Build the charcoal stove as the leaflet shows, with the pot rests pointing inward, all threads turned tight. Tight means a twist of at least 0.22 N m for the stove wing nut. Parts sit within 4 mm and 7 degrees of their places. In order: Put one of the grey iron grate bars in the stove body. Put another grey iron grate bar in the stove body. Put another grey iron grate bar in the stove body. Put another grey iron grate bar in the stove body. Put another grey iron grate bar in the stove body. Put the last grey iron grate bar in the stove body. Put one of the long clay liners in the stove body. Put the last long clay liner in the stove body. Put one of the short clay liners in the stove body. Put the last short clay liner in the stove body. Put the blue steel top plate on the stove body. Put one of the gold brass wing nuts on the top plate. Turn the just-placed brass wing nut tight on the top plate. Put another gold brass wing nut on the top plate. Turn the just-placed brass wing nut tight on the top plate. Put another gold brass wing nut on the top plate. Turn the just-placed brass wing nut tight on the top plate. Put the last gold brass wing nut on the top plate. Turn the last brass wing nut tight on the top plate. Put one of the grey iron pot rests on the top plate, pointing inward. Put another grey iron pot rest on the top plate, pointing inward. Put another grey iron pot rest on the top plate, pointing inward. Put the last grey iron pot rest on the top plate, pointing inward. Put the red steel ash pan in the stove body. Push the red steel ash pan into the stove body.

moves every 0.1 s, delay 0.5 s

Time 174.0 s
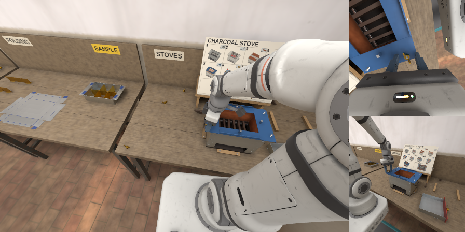C551 R541624337500600500457500410044e541509263

R500500500
hold
hold
R500500500500504500500
R500500500500522500500
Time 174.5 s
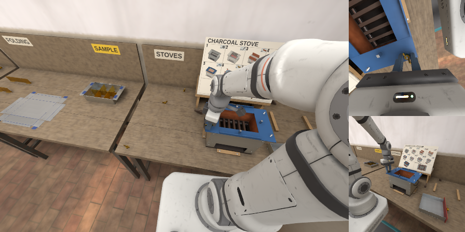C551 R541624337500600500457500410014e541509263

R500500500500543500500
R500500500500555500500
R500500501500557500500
R500500501500557500500
R500500501500557500500
R501500501500557500500
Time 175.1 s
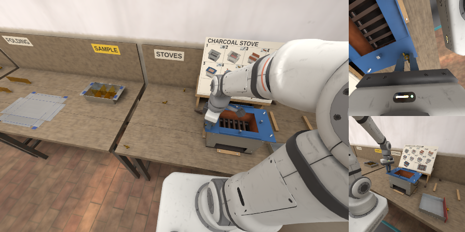C551 R541624337500600500439500420013e541509263

R501500501500557500500
R501500501500557500500
R501500501500557500500
R501500501500557500500
R501500501500557500500
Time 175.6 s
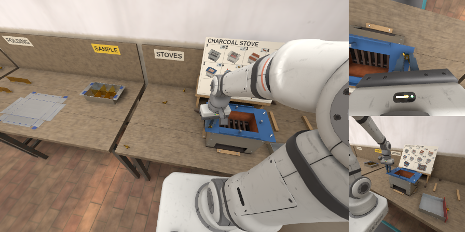C551 R541624337500600500400500509013e541509263

R501500501500557500500
R502500500500555500500
R502500500500545500500
R502500500500535500500
R502500500499527499500
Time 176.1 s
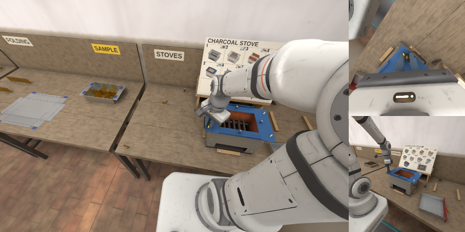C551 R541624337500600501455500589013e541509263

R501500500499522499500
R501500500500516500500
R500500500500494500500
hold
hold
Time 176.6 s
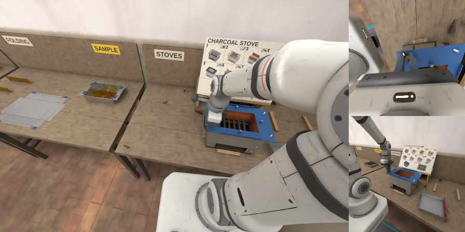C551 R541624337500600501528499596013e541509262

hold
hold
R500500500500499500513
hold
hold
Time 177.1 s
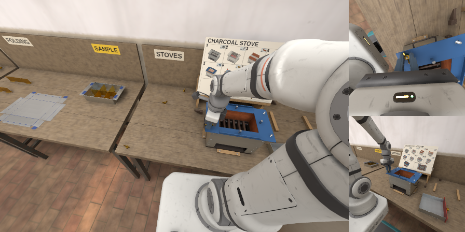C551 R540624337500600500539500592013e541509263

hold
hold
hold
R500488500
R498478502500500500504
R491476509
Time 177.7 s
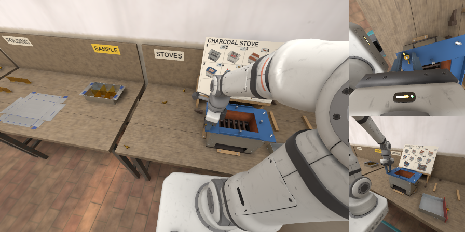C551 R540624337500600500538500593026e541509263

R483483519
R473494531500499500500
R466505538500498500500
R463512542500495501500
R464516543500492501500
R467519543500487501500
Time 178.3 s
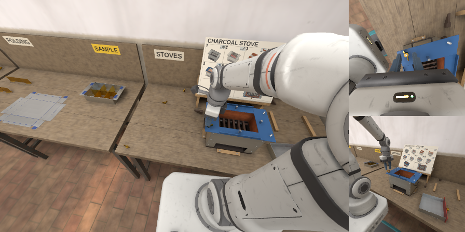C551 R538616340500600500538499593030e541510260

R469522543500483500500
R471525544501480500500
R473526544501478501500
R473526544500478501500
R473526544500478501500
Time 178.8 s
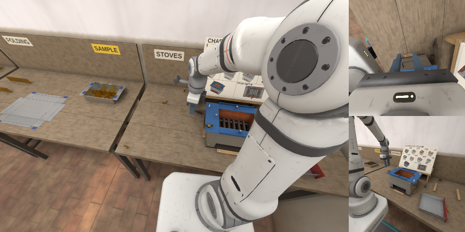C551 R520621362500600500527500596030e535512286

R472526543501480500500
R473526543501483500500
R472526542501486501500
R471527542500489501500
R472525540500491500500
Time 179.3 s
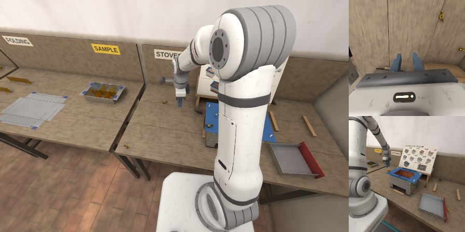C551 R505634385500600499490501599030e526523311

R474523537501493500500
R481518527501495501500
R489511516501497501500
R496506507
R499504503
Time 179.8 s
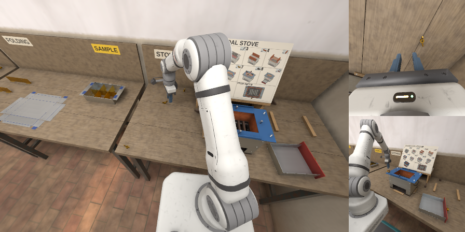C551 R491647406500600499466501594030e516541331

hold
hold
hold
R499507500
R498515500500501499500
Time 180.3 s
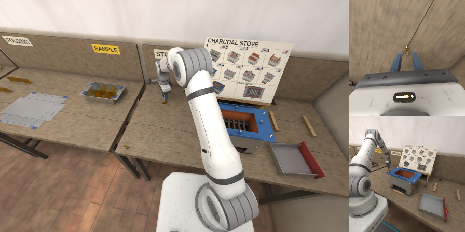C551 R485653415500600500462500592030e512550338

R498520500
R499519500
R500516499
R500512499
R500507500
R500504500
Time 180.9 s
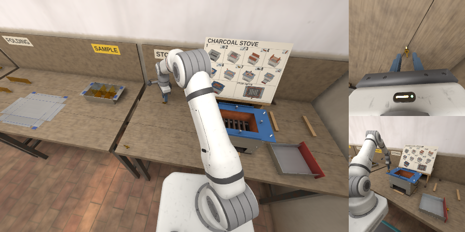C551 R484657415500600500463500593030e511552340

hold
hold
hold
R500500499500500500470
hold
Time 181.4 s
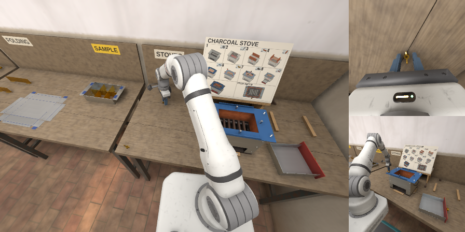C551 R484664415500600500463500593030e510555342

hold
hold
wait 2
R501494500500499500500
R502485499500496500500
R507473498500486500500
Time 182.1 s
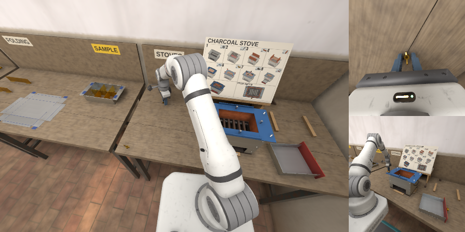C551 R484664415500600500463500593015e510555341

R513462495500471500500
R519453493500460501500
R521449492500455500500
R523449491500454500500
R525451490500453500500
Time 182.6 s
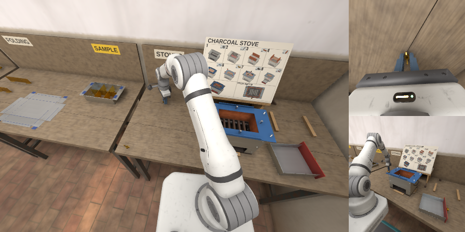C551 R485662414500600500460500592014e511553340

R530453489500453500500
R533456488500452500500
R537461486500453500500
R540465484500453500500
R541470480500453499500
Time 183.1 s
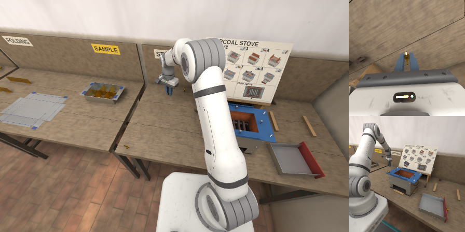C551 R495636410500600501408500540014e520536328

R540477477500452499500
R538485471500452499500
R537493466500453500500
R535501461500453500500
R532508458500453500500
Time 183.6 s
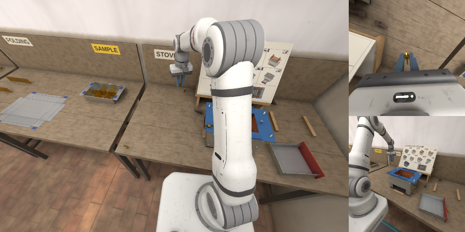C551 R513616403499600501409499458014e531525315

R530512456500454499500
R528512457500456499500
R522511466500465499500
R514508478499477500500
R507506489499488500500
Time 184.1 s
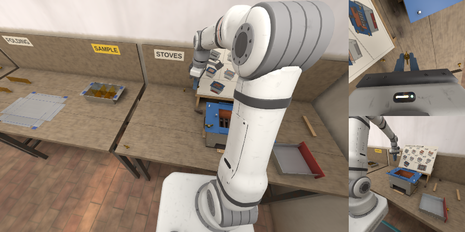C551 R533611386499600500471500404014e538516299

R503504496
R501503499500499500500
hold
hold
hold
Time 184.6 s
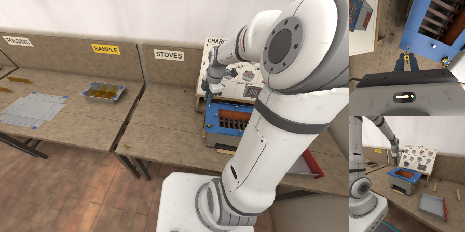C551 R544617369500600500530500405014e541513288

hold
hold
R506501502
R510503504
R509504504
R503504502
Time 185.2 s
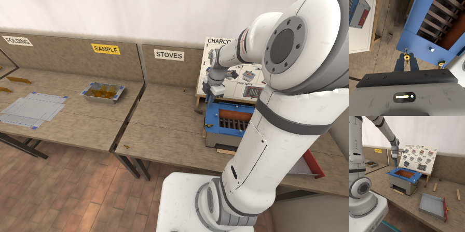C551 R544618369500600500532500405014e541513289

R500504500
R500504499
R500504499
R500505500
R500507500
R500508500
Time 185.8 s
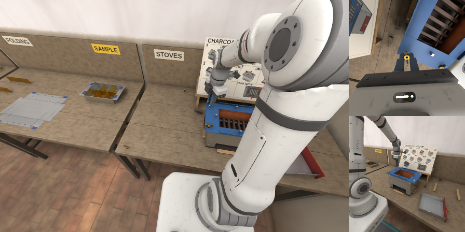C551 R547620370500600500532500405014e542513291

hold
hold
hold
R500501500
R500502500
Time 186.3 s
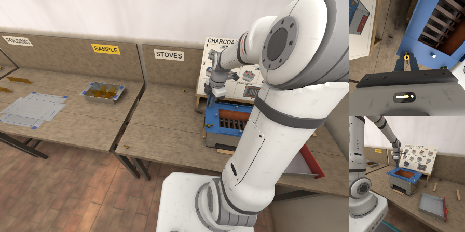C551 R547623370500600500532500405014e542514292

R500500500
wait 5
R500500500500522500500
R500500500500544499500
R500500500500555499500
R500500500500556499500
R500500500499556500500
R500500500499552500530
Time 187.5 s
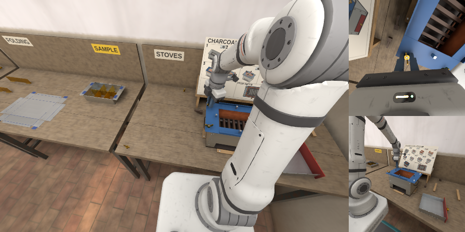C551 R547623370500600499530500405014e542514292

R500500500499534500500
R500500500500514500500
hold
hold
hold
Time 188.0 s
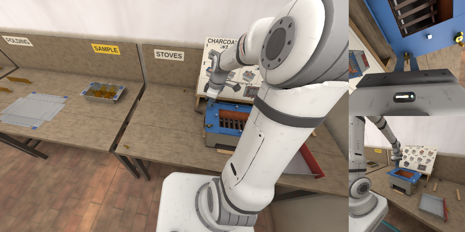C551 R547623370500600500439500421014e542514292

hold
hold
hold
R499500499
R498500495500500499500
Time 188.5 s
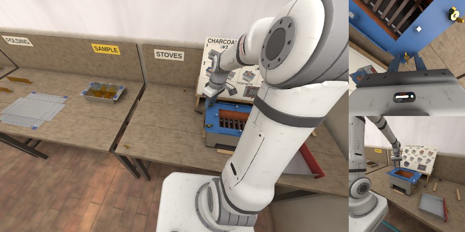C551 R547623370500600500423500436044e542514292

R501499485
R503499477
R497499476
R486500482
R477500494
R474500506
R479500519
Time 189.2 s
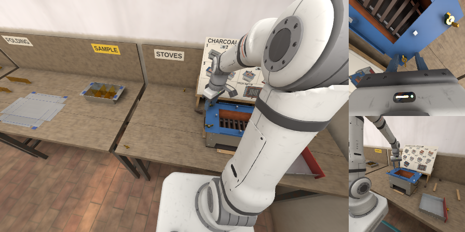C551 R547623364501600500424500435044e542513288

R488500526
R502500525
R515500519
R523500507
R526500494
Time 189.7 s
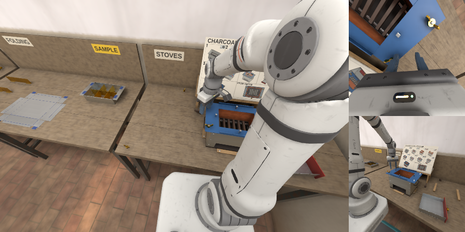C551 R538623364501600500423500436044e539512287

R521499481
R512499473
R498499475
R486500481
R477500494
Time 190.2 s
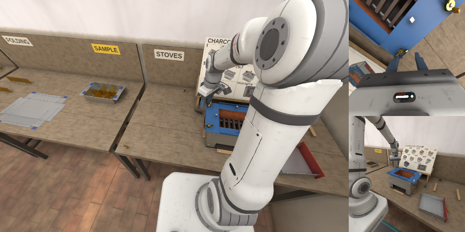C551 R544623370500600499424500435044e541514292

R474500506
R479500519
R488500526
R502500525
R514500519
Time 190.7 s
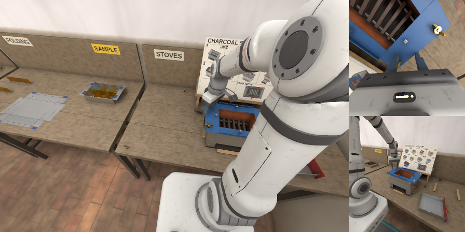C551 R542623360501600500424500436044e540512284

R523500506
R526500494
R521499481
R513499474
R498499475
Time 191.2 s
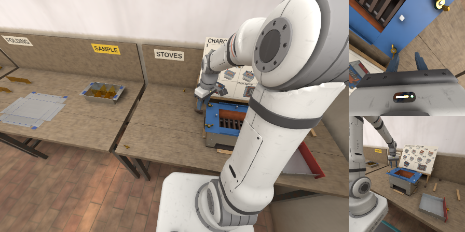C551 R539623370501600499423500436043e540514293

R486500481
R477500494
R474500506
R479500519
R488500526
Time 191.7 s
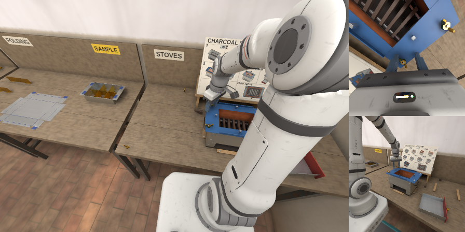C551 R547623362500600500424500435044e542512286

R502500525
R514500519
R523500506
R526500494
R521499481
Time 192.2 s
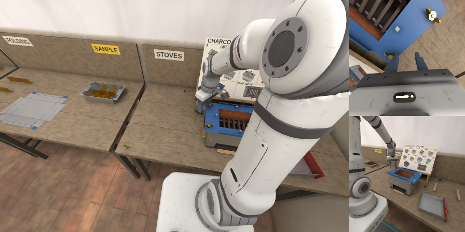C551 R537623366501600499423500436044e539513290

R512499474
R498500475
R486500481
R476500493
R471500504
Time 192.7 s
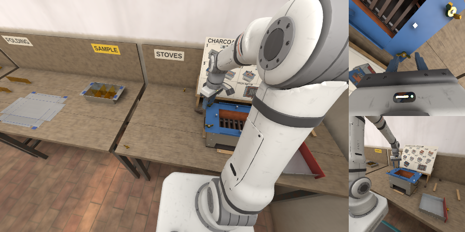C551 R546623367500600500424500436044e542513290

R472500515
R478500520
R494500524
R511500524
R523500519
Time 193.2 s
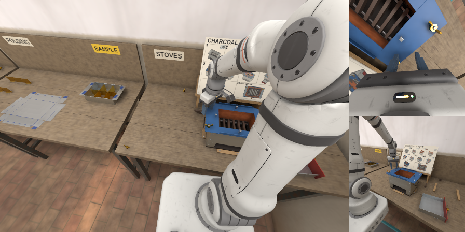C551 R539623361501600500424501436044e540512285

R527500511500499501500
R524500500501492500500
R518501492501485500500
R511501491500481500500
R506501495500480500500
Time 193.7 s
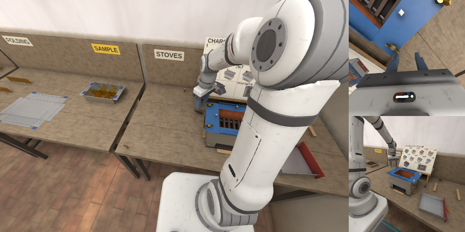C551 R539623372501600499424500435044e540514294

R503501498500480500500
R501500498500482500500
R500500499500489500500
R500500500
hold
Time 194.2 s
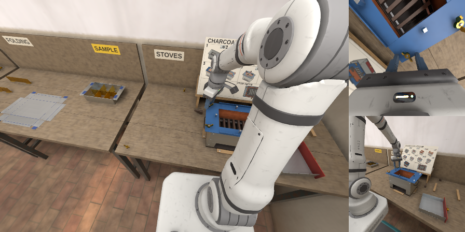C551 R547624370500600500442500419044e542514293

hold
R500500500500500500460
R500500500500500500460
R500500500500500500460
R500500500500500500460
R500500500500500500467
